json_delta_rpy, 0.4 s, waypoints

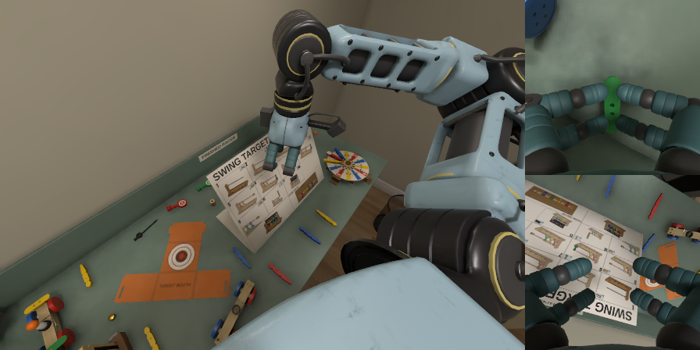R 334 -231 317, 0 0 -100, -64 77 0, 35, tips 19 -26 110, 19 26 110, -19 26 110, -19 -26 110. L 442 526 18, 0 0 -100, -80 60 0, 6, tips 19 11 108, 19 -11 108, -19 -12 108, -19 11 108. Base. Head -32 50. Camera 119 -39 618, 54 -34 -77, -53 -85 0

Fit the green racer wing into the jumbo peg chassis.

{"right": {"position": {"x": -0.5, "y": -0.3, "z": 0.1}, "thumb": {"thumb_x": 0.0, "thumb_y": -0.5, "thumb_z": -0.7}, "index": {"index_x": 0.0, "index_y": 0.4, "index_z": -0.6}, "middle": {"middle_x": 0.0, "middle_y": 0.3, "middle_z": -0.1}, "ring": {"ring_x": 0.0, "ring_y": -0.8, "ring_z": -0.2}}, "left": {"position": {"x": 11.9, "y": -65.6, "z": 52.5}, "rotation": {"roll": 0.0, "pitch": -0.1, "yaw": -18.0}, "grip": 0.00, "thumb": {"thumb_x": 0.0, "thumb_y": -1.8, "thumb_z": -1.5}, "index": {"index_x": 0.0, "index_y": 4.0, "index_z": -2.0}, "middle": {"middle_x": 0.0, "middle_y": 2.9, "middle_z": -1.4}, "ring": {"ring_x": 0.0, "ring_y": -2.9, "ring_z": -1.5}}, "base": {"forward": -0.3, "left": 0.1, "turn_left": 0.0}}
